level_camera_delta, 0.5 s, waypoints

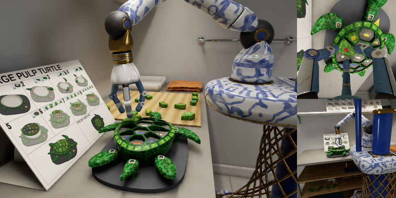R -61 218 593, 9 100 3, 89 -7 -45, 42, tips 0 -29 146, 25 14 147, -25 14 146. Base. Camera 1149, 0 29 96, 100 1 0

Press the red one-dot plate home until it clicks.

R501503499498500506486t500507500i492496500m506496500 B500501500
